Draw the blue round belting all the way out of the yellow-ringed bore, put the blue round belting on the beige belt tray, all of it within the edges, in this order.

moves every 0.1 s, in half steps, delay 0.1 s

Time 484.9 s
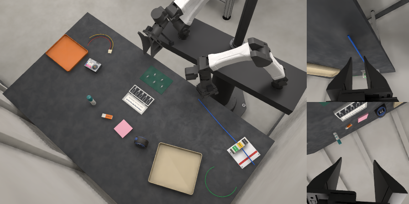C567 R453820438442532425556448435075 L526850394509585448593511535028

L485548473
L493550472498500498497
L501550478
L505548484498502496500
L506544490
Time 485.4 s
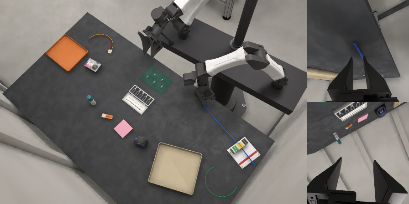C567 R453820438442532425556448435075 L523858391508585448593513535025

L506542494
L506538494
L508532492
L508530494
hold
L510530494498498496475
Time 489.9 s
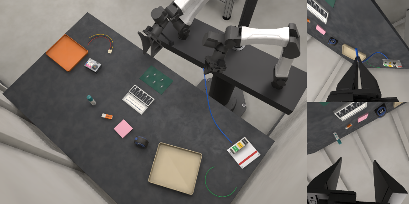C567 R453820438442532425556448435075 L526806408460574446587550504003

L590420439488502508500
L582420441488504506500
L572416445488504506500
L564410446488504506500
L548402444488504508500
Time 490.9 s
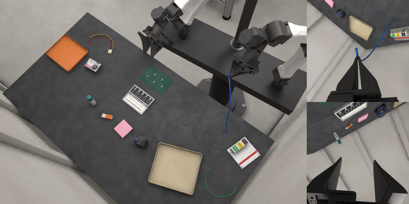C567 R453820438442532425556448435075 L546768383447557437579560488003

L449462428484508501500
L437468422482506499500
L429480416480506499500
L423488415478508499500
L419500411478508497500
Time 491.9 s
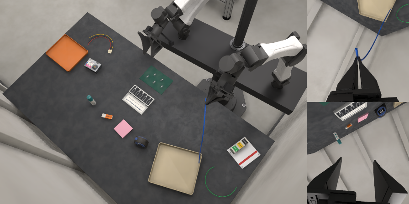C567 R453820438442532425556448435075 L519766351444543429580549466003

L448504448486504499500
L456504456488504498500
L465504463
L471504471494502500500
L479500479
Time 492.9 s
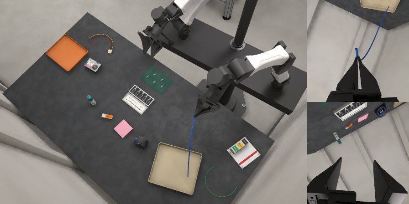C567 R453820438442532425556448435075 L509768341443538428580543459003

hold
hold
L498508494
L500520492
L506538492
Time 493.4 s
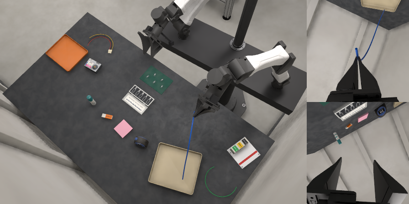C567 R453820438442532425556448435075 L508770340443538427580543459003

L512548492
L516552491498500502500
L518558489498502502500
L519564485498506496500
L523572483500510490500
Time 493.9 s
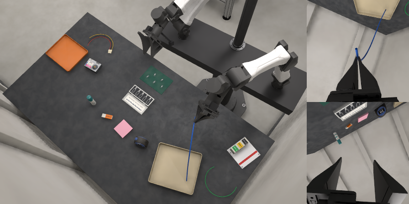C567 R453820438442532425556448435075 L510785338443540428581541458003

L525574477499516482500
L525574475501520474500
L525568471501522468500
L521572467503524464500
L521586465506526458500
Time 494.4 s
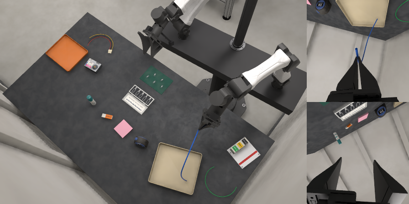C567 R453820438442532425556448435075 L515799333442550436581527447003

L521588465506528456500
L523584465506528458500
L521576465505528460500
L515568467501530464500
L509566472499532468500
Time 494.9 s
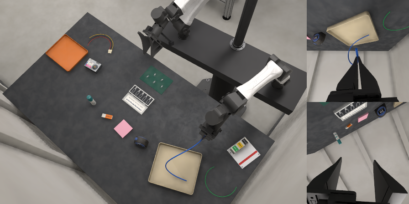C567 R453820438442532425556448435075 L519816327448569450573505432003

L505562478495536474500
L501560480493540478500
L497556482491542482500
L493552482490544486500
L491550482490544488500
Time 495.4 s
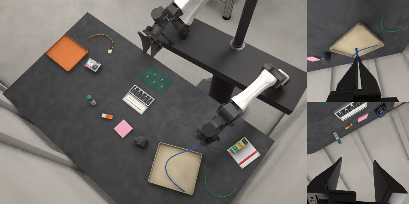C567 R453820438442532425556448435075 L520827323446575461551491414003

L492552486490546488500
L494560488490546488500
L492562488490546488500
L494564488490546488500
L494564488490544486500
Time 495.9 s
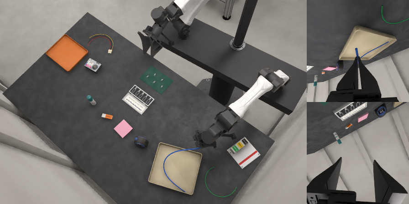C567 R453820438442532425556448435075 L518834321441576472522481404003

L494556488492540488500
L492546488492536490500
L492532490494528494500
L494522492496520496500
L496514494498512498500
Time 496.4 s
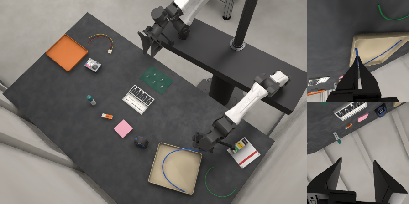C567 R453820438442532425556448435075 L516844320441579483494475403003

hold
hold
L492512490498502500500
L481518485494502500500
L465526473490504500500
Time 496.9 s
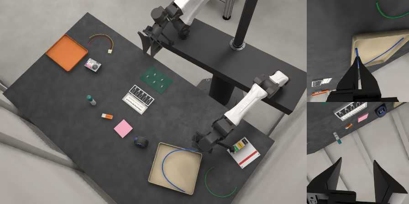C567 R453820438442532425556448435075 L515845320441579484491473404003

L453530464484504501500
L443536460482504503500
L441538464482504503500
L449544472486504502500
L461546479
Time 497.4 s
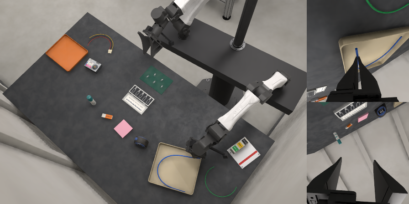C567 R453820438442532425556448435075 L507852313440576477490464407003

L477546485494502500500
L488538488
L490524492
L490512494
hold
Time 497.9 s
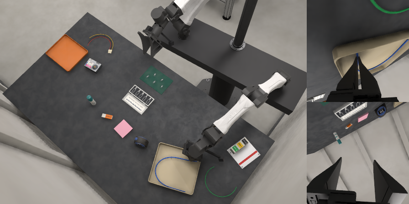C567 R453820438442532425556448435075 L504859311439576476489462408003

hold
L494504494502490506515
L494502492508476510500
L494502494521456517500
L498504498531438523500
L496504498537428527500
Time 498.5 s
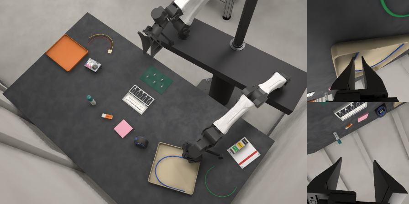C567 R453820438442532425556448435075 L503858310439573470512471405018

L500502494539420529500
L502502496541420529500
L502502494539418531500
L504502492539416531500
L506502490539416531500
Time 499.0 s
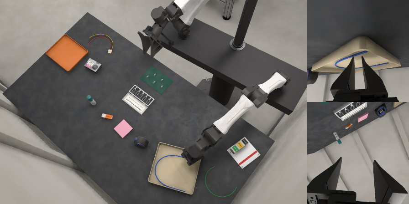C567 R453820438442532425556448435075 L503858310445572457566506425018

L506502490539416531500
L506500492537420529500
L508498496531434525500
L508490496525448519504
L512476498516468509500
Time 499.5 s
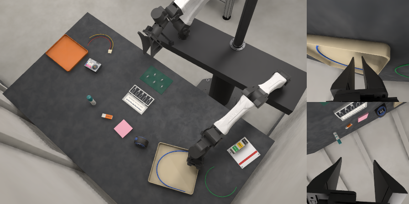C567 R453820438442532425556448435075 L503857309454573449589534469018

R496492498 L516458503510482504514
L520432507
L530414513498496502509
L545404524
L563410538498498502509
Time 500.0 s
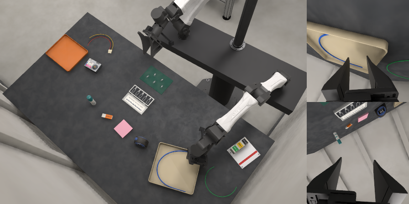C567 R453820438442532425556448435075 L507847312457575450590538479041

L576420547
L580434551498498500503
L570448548
L555462540
L535474523
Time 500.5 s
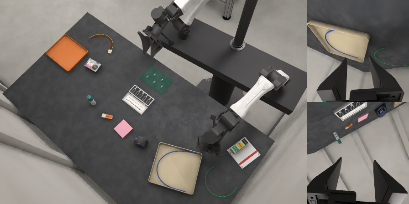C567 R453820438442532425556448435075 L520836322458575449590538480053

hold
hold
L504486496
hold
hold
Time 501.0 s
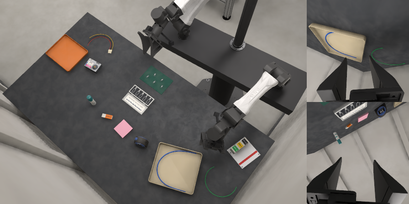C567 R453820438442532425556448435075 L523835324458575450591538480053

hold
hold
hold
hold
hold
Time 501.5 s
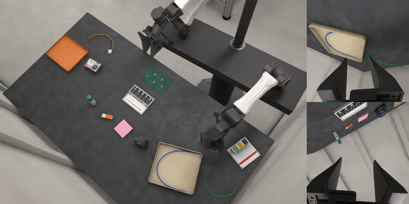C567 R453820438442532425556448435075 L523835324458575450591538480053

done
